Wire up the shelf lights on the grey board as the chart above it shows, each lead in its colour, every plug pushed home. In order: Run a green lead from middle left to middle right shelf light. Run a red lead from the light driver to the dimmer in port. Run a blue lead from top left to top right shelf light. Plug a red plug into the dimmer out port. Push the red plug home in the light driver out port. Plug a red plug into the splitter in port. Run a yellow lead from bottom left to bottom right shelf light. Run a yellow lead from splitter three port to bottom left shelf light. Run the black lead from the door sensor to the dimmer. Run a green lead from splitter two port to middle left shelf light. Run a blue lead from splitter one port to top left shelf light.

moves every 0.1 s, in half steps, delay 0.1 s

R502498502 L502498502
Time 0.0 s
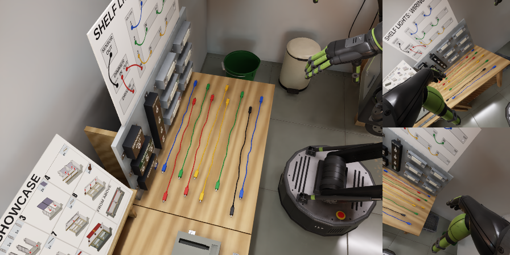C553 R586643498501600501407500536096t515488623i521606624m504606625r487607622l472604602e662624537 L591643405500600500593500464096t515512623i521394624m504394625r487393622l472396602e650641348

Rm500498500
Ri498500500m500481499r500489501l500498501
Ri496500500m500456485r500458494l502476507
Ri495500500m502444462r502436467l506446496
Rm502457456r503447447l507438468
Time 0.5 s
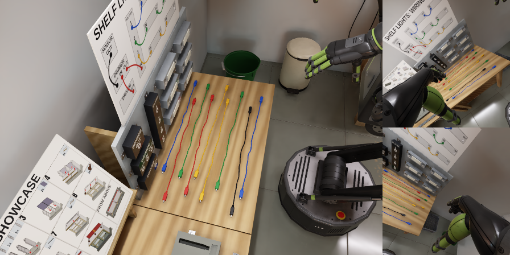C553 R586643498501600501407500536081t515488623i518606624m504563611r488565615l474579609e662624537 L591643405500600500593500464096t515512623i521394624m504394625r487393622l472396602e650641348

Ri498500500m502481467r502475452l504461454
Rl502487462
Rm500499493l500501484
Rm500500496l501500495
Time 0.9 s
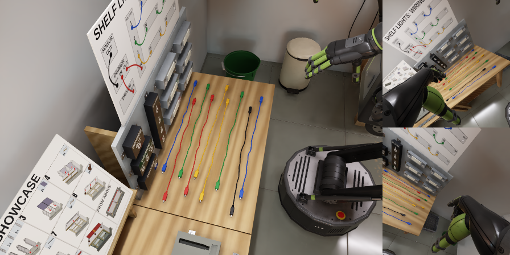C553 R586643498501600501407500536072t515488623i516605624m506544577r490540567l478539562e662624537 L591643405500600500593500464096t515512623i521394624m504394625r487393622l472396602e650641348

Rr500500499 Lm500502500
Rl501500498 Li498500500m500519499r500511501l500502501
Li496500500m500544485r500542494l502524507
Rl500500499 Li495500500m502556462r502564467l506554496
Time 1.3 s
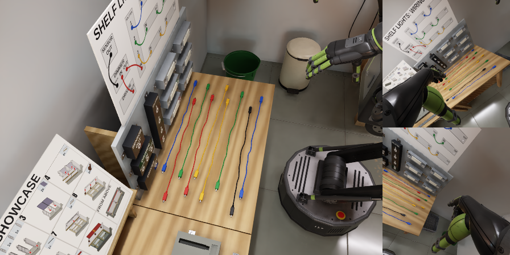C553 R586643498501600501407500536072t515488623i516605624m506544575r490540566l479539560e662624537 L591643405500600500593500464092t515512623i519394624m504414623r487408622l472401605e650641348

Lm502543456r503553448l507562468
Li498500500m502519467r502525453l504539454
Lr501504475l501512464
Lm500501494l501500483
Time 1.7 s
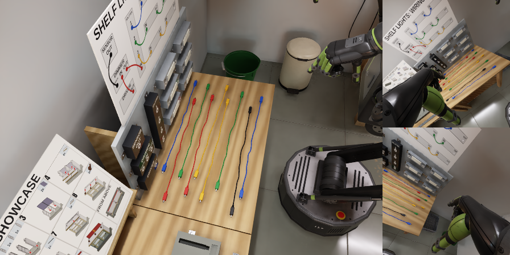C553 R586643498501600501407500536072t515488623i516605624m506544575r490540566l478539560e662624537 L591643405500600500593500464071t515512623i516395624m506456579r490460569l478461566e650641348

Lm500500496r500500497l501500495
Ll501500496 B501503500
Ll500500498 B503509502
R498500500 B506518504
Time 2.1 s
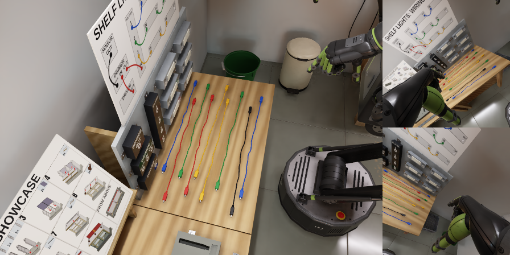C553 R586643498500600501407500536072t515488623i516605624m506544575r490540566l478539560e662624537 L591642404500600500593500464072t515512623i516395624m506456575r490460566l479461560e650641347

B509528505
B511536506
B513543507
B515549508
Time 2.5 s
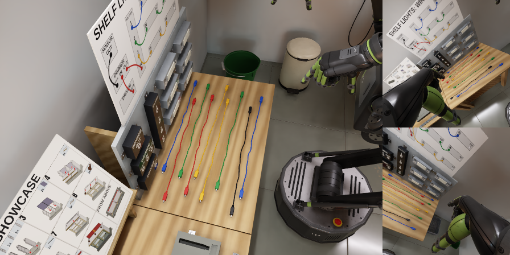C553 R577643485500600501406500534072t515488623i516605624m506544575r490540566l478539560e653624527 L583642392500600500594500466072t515512623i516395624m506456575r490460566l478461560e644641337

B517553509
B518555510
B518557510
B517557510
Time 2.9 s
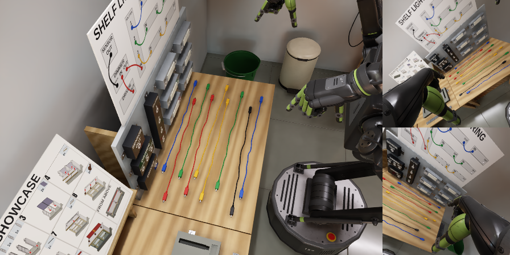C553 R560643462501600501405500531072t515488623i516605624m506544575r490540566l478539560e636624507 L569643369500600500595500468072t515512623i516395624m506456575r490460566l478461560e632641317

B517555510
B516551509
B514546508
B512540507
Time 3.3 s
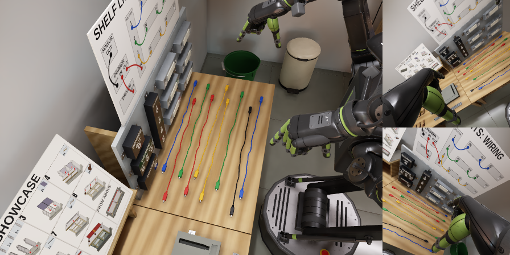C553 R543644436501600501404500528072t515488623i516605624m506544575r490540566l478539560e616624482 L555643343500600501596500471072t515512623i516395624m506456575r490460566l478461560e619640291

B511533506
B508524505
B505515503
B502507501
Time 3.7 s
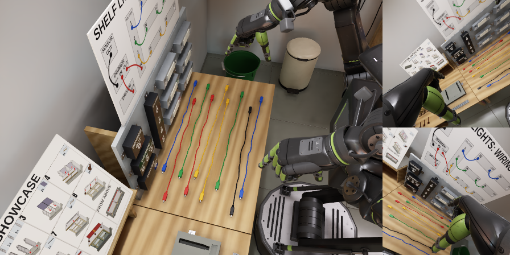C553 R536644425501600501404500527072t515488623i516605624m506544575r490540566l478539560e609625473 L549643332500600500596500473072t515512623i516395624m506456575r490460566l478461560e614640283

hold
hold
hold
hold
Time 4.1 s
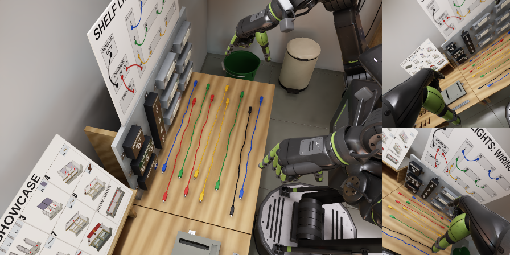C553 R536643425500600501404500527072t515488623i516605624m506544575r490540566l478539560e608625471 L550642333500600500596500473072t515512623i516395624m506456575r490460566l478461560e613640281

hold
hold
hold
hold
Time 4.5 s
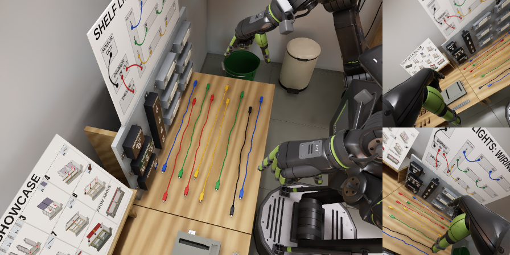C553 R536643424501600501404500527072t515488623i516605624m506544575r490540566l478539560e608624470 L549643331500600501596500473072t515512623i516395624m506456575r490460566l478461560e613641280

R502500502 L501498504
R498502498496500499500
R496506489492498501500
R493510483486496500500
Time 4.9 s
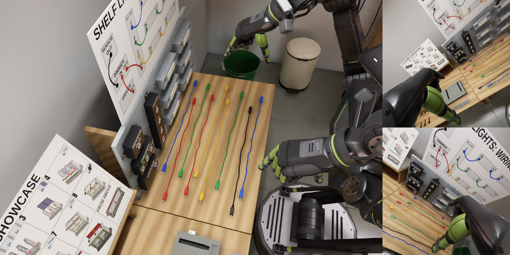C553 R536644423500600498404501526072t515488623i516605624m506544575r490540566l478539560e607625471 L549643332500600500596500473072t515512623i516395624m506456575r490460566l478461560e613641281

R491516478478496498500
R491520470472494500500
R490520462464494498500e487516520
R491520454456496495500e486518522
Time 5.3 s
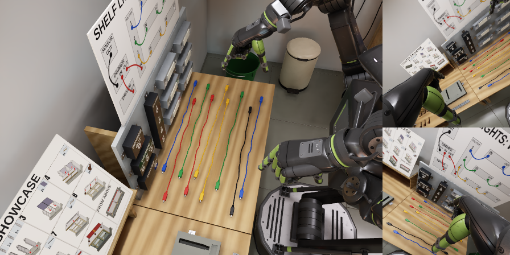C553 R533648415502597477403507521072t515488623i516605624m506544575r490540566l478539560e604628475 L549643332500600500596500473072t515512623i516395624m506456575r490460566l478461560e613641281

R492518448451496492500e481524527
R497512443445498491500
R501504443437500488500
R505496444430502483500 L502498502
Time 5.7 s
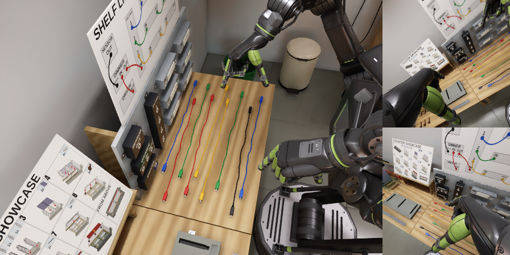C553 R533651400510579440404523514072t515488623i516605624m506544575r490540566l478539560e599635482 L549643332500600500596500473072t515512623i516395624m506456575r490460566l478461560e613641280

R506484448425504478500e480544539
R507472459420506471500e483548540
R507460471415508464500e483554544
R502452486411510459500e485558544
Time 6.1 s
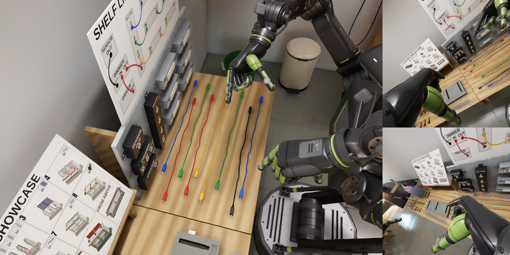C553 R534645390518536409410544500072t515488623i516605624m506544575r490540566l478539560e596642488 L549643332500600500596500473072t515512623i516395624m506456575r490460566l478461560e613641281

R495446505408512453500
R487444528407514447500
R478446551406514440500
R468456572405514438500
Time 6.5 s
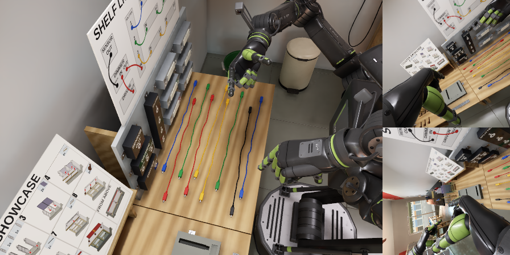C553 R531629393503456410435567465072t515488623i516605624m506544575r490540566l478539560e593659500 L549643332500600500596500473072t515512623i516395624m506456575r490460566l478461560e613641281

R459472591405516434500
R454492608406516432500
R450514620406516432500
R449540628406518432500
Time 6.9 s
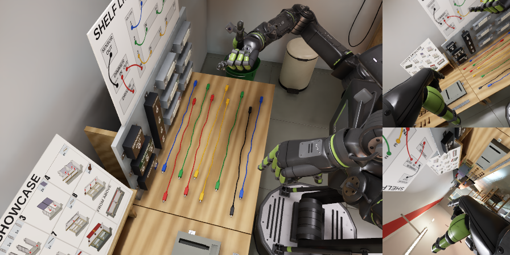C553 R519625418458418462461554425072t515488623i516605624m506544575r490540566l478539560e595674509 L549643332500600500596500473072t515512623i516395624m506456575r490460566l478461560e613641280

R455564630407520433500e524566530
R465586628411520435500e530562529
R476604624414524440500e534558528
R490622616418526440500
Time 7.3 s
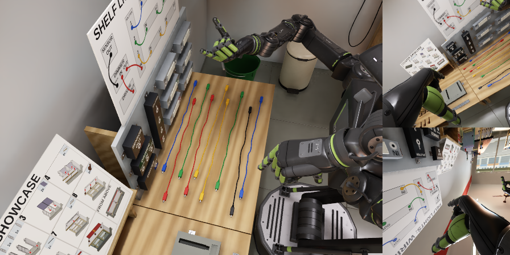C553 R508645448419446523465514407072t515488623i516605624m506544575r490540566l478539560e602688515 L549643332500600500596500473072t515512623i516395624m506456575r490460566l478461560e613641280

R503632606424528443500
R519634594429532448500
R535634585435536451500
R547630574442538454500
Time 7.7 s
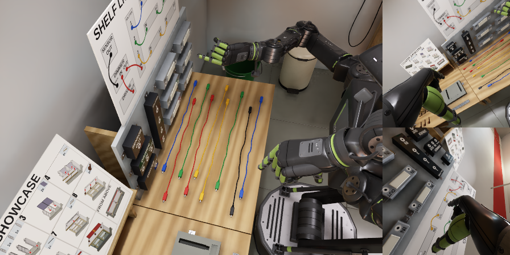C553 R512677471418504557443484419072t515488623i516605624m506544575r490540566l478539560e611698520 L549643332500600500596500473072t515512623i516395624m506456575r490460566l478461560e613641280

R557622564450538458500e533530509
R564610555458538461500e533528509
R569598548465538466500e533522509
R570584542471536469500e529516507
